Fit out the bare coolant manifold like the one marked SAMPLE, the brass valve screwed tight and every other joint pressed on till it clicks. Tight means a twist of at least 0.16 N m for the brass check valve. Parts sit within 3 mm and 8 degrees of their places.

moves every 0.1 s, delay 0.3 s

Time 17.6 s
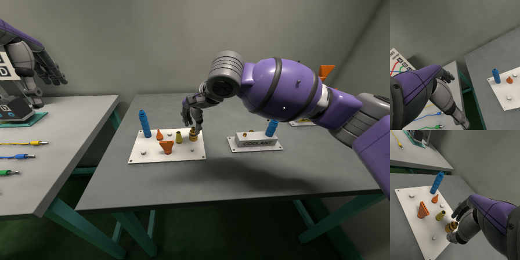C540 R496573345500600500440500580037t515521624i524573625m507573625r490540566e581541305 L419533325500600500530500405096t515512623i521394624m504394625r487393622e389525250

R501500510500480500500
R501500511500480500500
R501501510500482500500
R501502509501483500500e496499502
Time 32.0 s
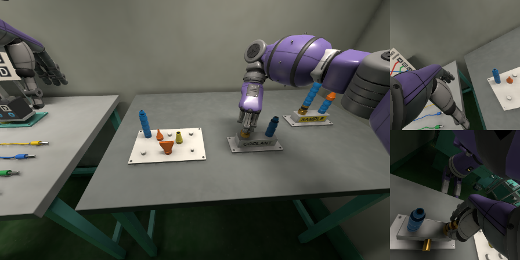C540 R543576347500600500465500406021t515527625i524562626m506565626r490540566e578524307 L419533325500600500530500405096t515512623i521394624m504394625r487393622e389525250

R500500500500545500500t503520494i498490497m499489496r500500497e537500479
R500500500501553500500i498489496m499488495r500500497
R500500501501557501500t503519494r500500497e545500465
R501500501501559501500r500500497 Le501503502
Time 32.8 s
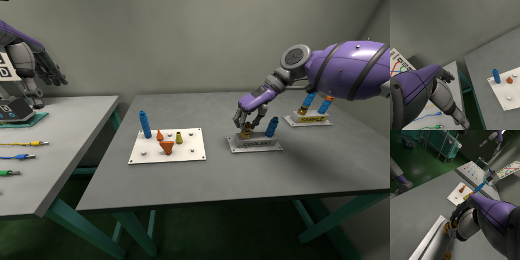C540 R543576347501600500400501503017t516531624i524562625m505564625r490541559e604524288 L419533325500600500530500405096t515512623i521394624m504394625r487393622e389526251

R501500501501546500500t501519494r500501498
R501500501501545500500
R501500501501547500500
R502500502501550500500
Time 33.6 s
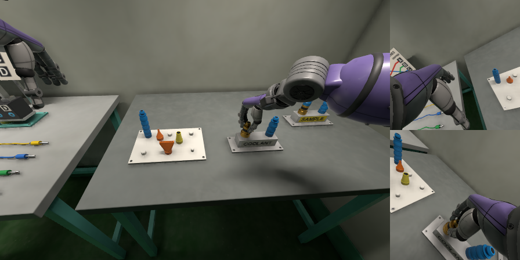C540 R543576347500600499485500599017t516530624i524562625m505563625r490542556e610525281 L419533325500600500530500405096t515512623i521394624m504394625r487393622e389526251

R502500501500559499500t500520493m501490496r500501500e457483537
R502500501500559499500e454485534
R502500500500560499500e453487530
R502500500499559499500i498491497m499492497e456488524
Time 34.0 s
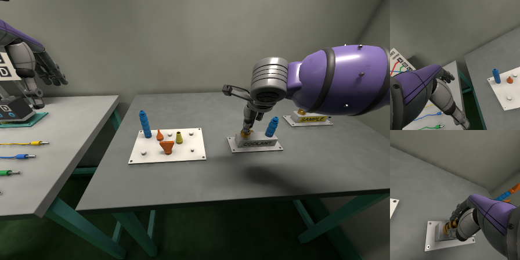C540 R543576347499600500569501572017t516529624i524561625m506562625r490543556e596519295 L419533325500600500530500405096t515512623i521394624m504394625r487393622e389526250

R501500499499560499500e457485519
R501500499499553499500e466489513
R501500499499539499500e475491508
R501500499499526500500
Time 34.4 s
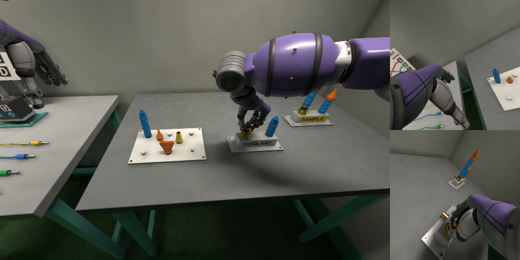C540 R543576347499600501600501508017t514529624i524560625m506562625r490543556e578513305 L419533325500600500530500405096t515512623i521394624m504394625r487393622e389526250

Re493495501
R501500499499504500500
hold
hold
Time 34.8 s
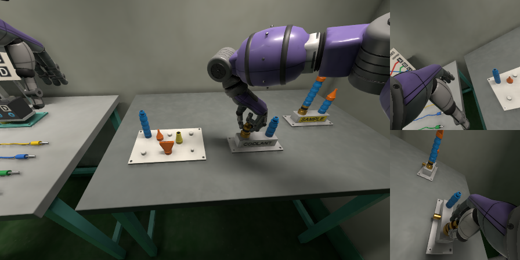C540 R543576347500600501595500469017t514529624i524560625m506562625r490543556e572511307 L419534325500600500530500405096t515512623i521394624m504394625r487393622e389526250

R500500500500500500500t504522493m500491496
hold
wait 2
R501500499499498501500t502513496i499495498m500494498
R501500499499494501500t500502500i500499500m500499500
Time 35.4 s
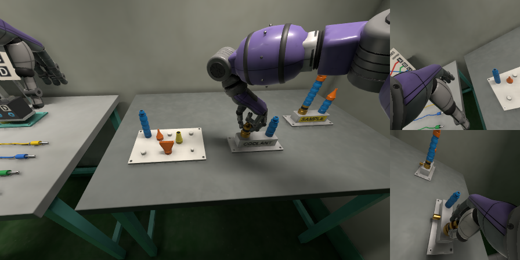C540 R543576348501600501595500468017t514529624i524560625m506563625r490543556e571510307 L419533325500600500530500405096t515512623i521394624m504394625r487393622e389526250

R501500499499487500500t500499500i500501500m500501500
R501500499499478500500t500499500i500502500m500502500
R500500499499463500500t499499500i500502500m500503500
R500500499500450500500t499499499i500503500m500503500e527494486
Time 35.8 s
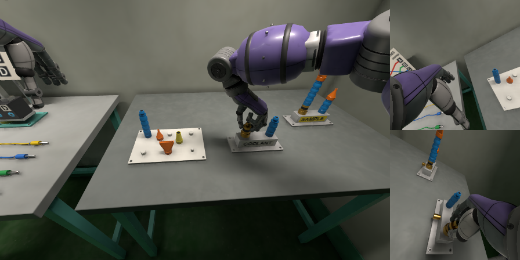C540 R543576347500600501597500476020t514527625i524561625m505563625r490543556e572510307 L419533325500600500530500405096t515512623i521394624m504394625r487393622e389526250

R500500499500445500500t499497499i500506500m500505500r500499503
R500501499499443500500t500497499i500506500r500499505e543512479
R499501500499443501500t501498500m501503500r500499505
R500500500500443501500t501501500r500499505e549529470
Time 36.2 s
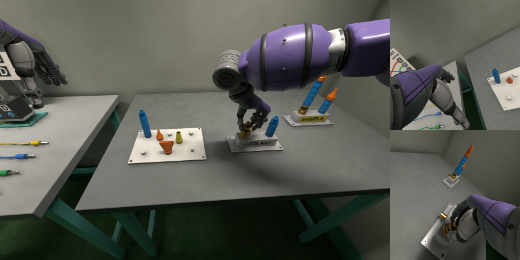C540 R543576347500600501593499537027t514524624i524565625m505567625r490543557e582508302 L419533325500600500530500405096t515512623i521394624m504394625r487393622e389526250

R500499500500443501500r500499504
R501500499500444500500r500499504
R500500500500444500500
R500500500500445501500
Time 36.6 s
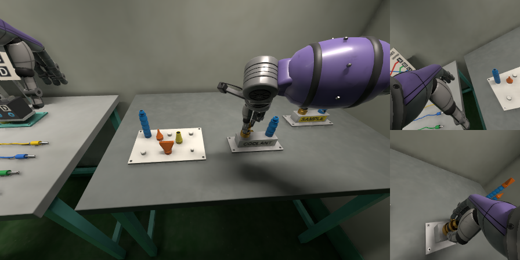C540 R543576347500600499538500593031t515523624i524569625m506570625r490541564e601518290 L419533325500600500530500405096t515512623i521394624m504394625r487393622e389526250

R501500500500449502500
R501500501500453502500t500500501
R500500501500454501500
R500500501500455501500
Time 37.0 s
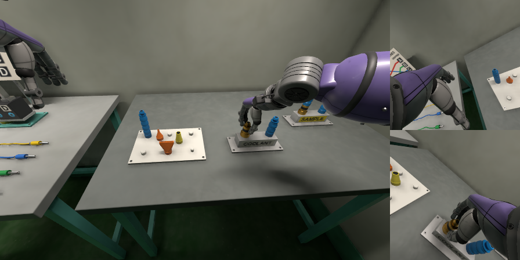C540 R543576347501600500455501589031t515524624i524569625m506570625r490541566e611525278 L419533325500600500530500405096t515512623i521394624m504394625r487393622e389526250

R500499501500455501500
R500500501500451501500
R499500501500448500500
R499500500499445500500e470496534
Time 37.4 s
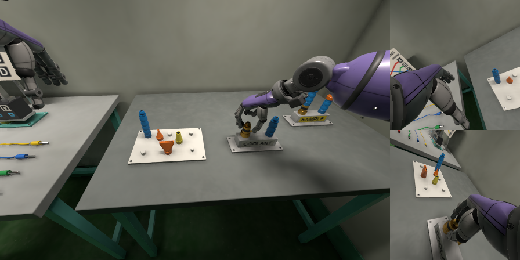C540 R543576347501600500411500545031t515524625i524569625m506570625r490541566e611526279 L419533325500600500530500405096t515512623i521394624m504394625r487393622e389526250

R500500500499444500500
R500500500500442500500
R500501500500443500500e455497537
R499501500500443499500
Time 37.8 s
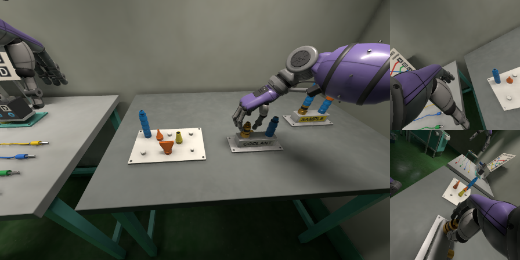C540 R543576347500600500405500470031t515524625i524569625m506570625r490541566e600525292 L419533325500600500530500405096t515512623i521394624m504394625r487393622e389526250

R499499500500445499500e454493527
R500500500500456498500
R501499501500470498500
R501500500500485498500
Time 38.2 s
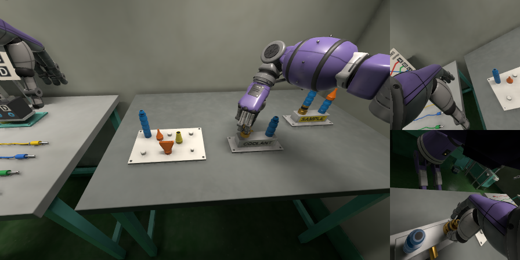C540 R543576347498600500446499416031t515524625i524569625m506570625r490541566e583524304 L419533325500600500530500405096t515512623i521394624m504394625r487393622e389526250

hold
hold
Rt500503500m500498500
R500500500500501500500t500506500i499496501m500495500
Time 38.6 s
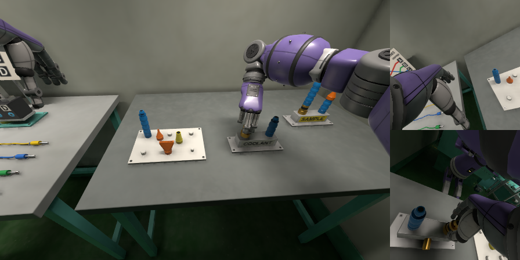C540 R543576347500600500472500404031t515524625i524569625m506570625r490541566e577523307 L419533325500600500530500405096t515512623i521394624m504394625r487393622e389526250

R500500500500503500500t500506500m500495500
R500500500500505500500t500506500i500495500m500495500
R500500500500509500500t500501500i500493500m500495500
R500501500500514500500t500500499i500493499m500500499
R501501500500524500500t501507498i500498499m500497499e518498491
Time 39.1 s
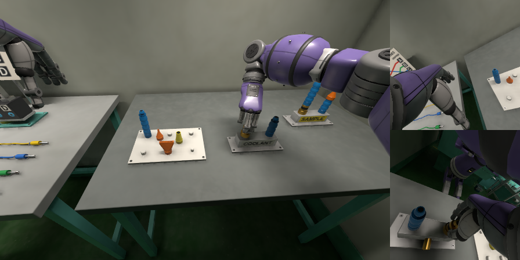C540 R543576347500600500469500405022t515528625i523566626m506566625r490541566e577523307 L419533325500600500530500405096t515512623i521394624m504394625r487393622e389526250

R501501501500535500500t502516496i499496498m499494498r500500498
R501500501500546500500t503523493i498492497m499490496r500500497
R500500500501553500500t503523492i498489496m499488495r500500497e545502471
R500500500501558501500m500488495r500500497
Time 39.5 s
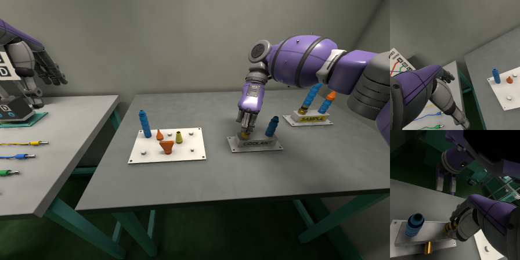C540 R543576347500600500446500416020t514529624i524563626m507565626r490541566e584523304 L419533325500600500530500405096t515512623i521394624m504394625r487393622e389526250

R500500501501559501500r500500497e543500461 Le500498500
R500500501500557501500r500500497
R501500501501556501500t502521493r500501497
R501500501501552501500
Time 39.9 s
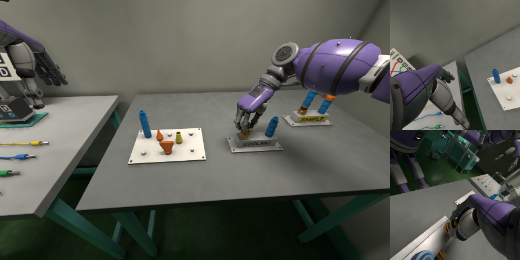C540 R543577347501600500403501476017t515531624i524563625m506565625r490541562e601524291 L419534325500600500530500405096t515512623i521394624m504394625r487393622e389526250

R501500501501548501500r500501497
R501500501500546500500
R501500501500546500500
R501500502501548500500r500501499
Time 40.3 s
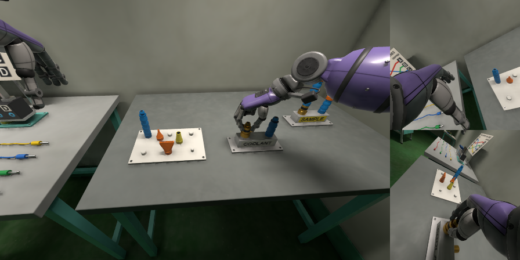C540 R543577347500600500413500549018t515531624i525563625m507565625r490542558e611526279 L419534325500600500530500405096t515512623i521394624m504394625r487393622e389525250

R501500502501549500500
R501500502500552500500
R501500502500555500500e476485529
R502500502500557499500
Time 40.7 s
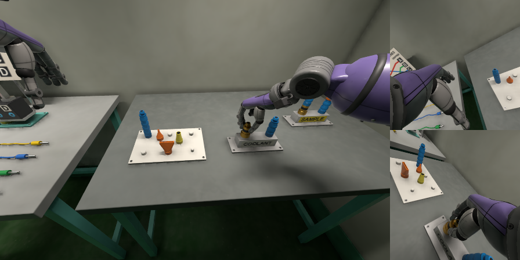C540 R543577347500600500468500595018t516531624i525563625m507564625r490543556e611526279 L419534325500600500530500405096t515512623i521394624m504394625r487393622e389525250

R502500501500559499500
R502500501500559499500e455486538
R502500501500559498500
R502500501499560498500e453488530
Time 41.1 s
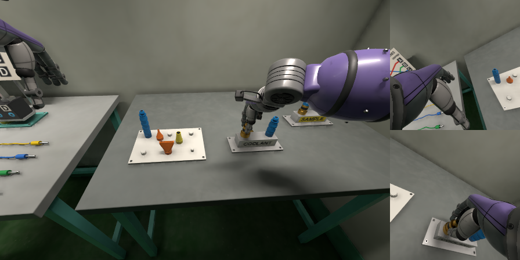C540 R543577347499600500536501593018t516530625i524563625m507564625r490543556e600520292 L419533325500600500530500405096t515512623i521394624m504394625r487393622e389525250

R502500500499559499500e454485524
R502500500499559499500e458481517
R502500499499552499500e466489513
R502500499499539499500e475491508
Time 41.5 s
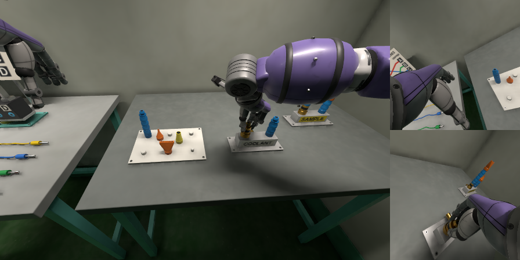C540 R543577347499600501596501527018t515530625i524562625m507563625r490543556e582515303 L419533325500600500530500405096t515512623i521394624m504394625r487393622e389525250

R502500499499524499500
hold
hold
R501500500500500500500
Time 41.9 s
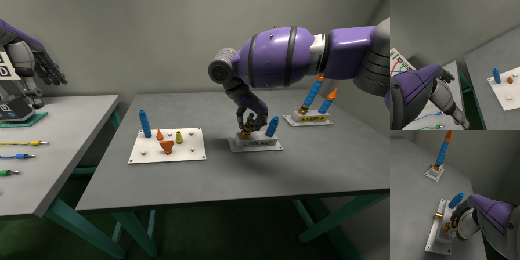C540 R543577347500600501596500471018t515530625i524562625m507563625r490543556e572511307 L419533325500600500530500405096t515512623i521394624m504394625r487393622e389525250

hold
hold
hold
hold
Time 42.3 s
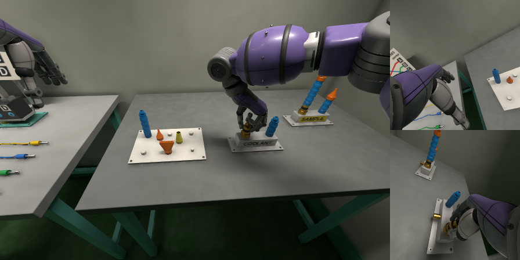C540 R543577348500600502595501469018t514530625i524562625m506563625r490543556e572511307 L419533325500600500530500405096t515512623i521394624m504394625r487393622e389525250

R501500499499498500500t501513496i499495498m500495498
R502499499498495500500t500501500i500499500m500499500
R502499499498488500500t500499500i500501500m500501500
R501500499499478499500t500499500i500502500m500502500
R500500499499463499500t500500499i500503500m500503500
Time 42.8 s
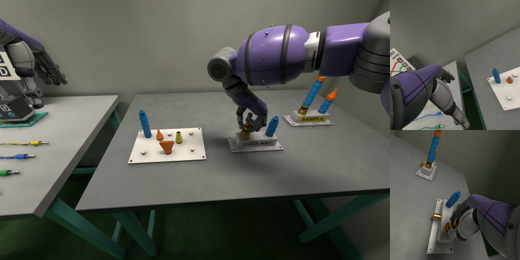C540 R543576347500600501596500473020t515527625i524562625m506564625r490543556e572511307 L419533325500600500530500405096t515512623i521394624m504394625r487393622e389525250

R500500499499451500500t499499499i500503500m500503500e526493486
R500500499499444500500t499496499i500505500m500504500r500499503
R500500498499444500500i500505500r500499505e541508479
R500501499499443500500t500498500m500502500r500499505e548522475
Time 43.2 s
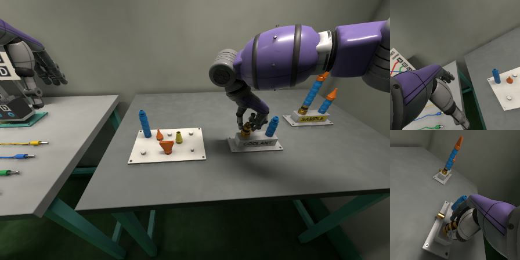C540 R543576348500600500596500528026t515525625i524565625m506567625r490543556e579509304 L419533325500600500530500405096t515512623i521394624m504394625r487393622e389525250

R500501500500444500500t500501500r500499505e550528470
R500500500500443500500r500499505
R501499499500443500500r500499504
R501500499500444501500
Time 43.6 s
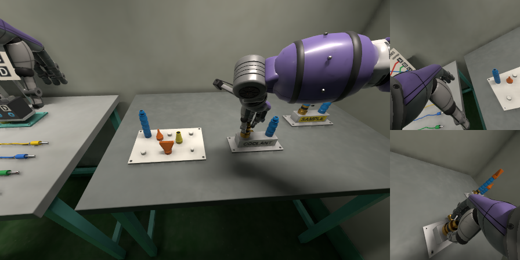C540 R543577347500600500555500583032t514522624i524569625m506569625r490541562e596516294 L419533325500600500530500405096t515512623i521394624m504394625r487393622e389525250

R501501500500445501500
R500501500500449501500
R500500500500452501500
R500499501500454501500
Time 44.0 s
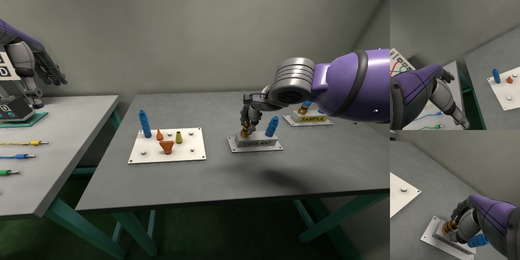C540 R543577347501600500480500598031t515523624i524569625m506569625r490540566e610524280 L419533325500600500530500405096t515512623i521394624m504394625r487393622e389525250

R501500501499454501500
R500500501499454501500
R500500501499451500500
R499500501500448500500
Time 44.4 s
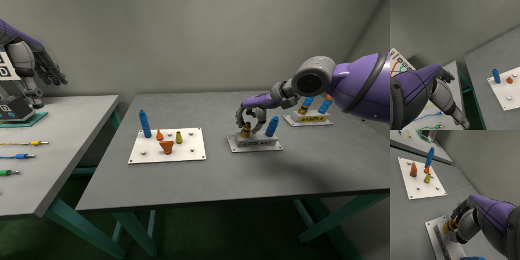C540 R543577347501600500424501565031t515523624i524569625m506569625r490540566e612526278 L419533325500600500530500405096t515512623i521394624m504394625r487393622e389525250

R499500500500444501500
R499500500500445501500e466498537
R500500500500444500500
R500500500500443499500e454496538
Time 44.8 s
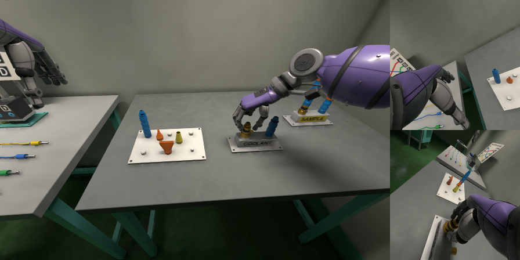C540 R543577347500600500400500498031t515523624i524569625m506570625r490540566e604525288 L419533325500600500530500405096t515512623i521394624m504394625r487393622e389525250

R500501500499443499500
R499499500500443499500e453495528
R499500500500456498500
R500499500500471498500
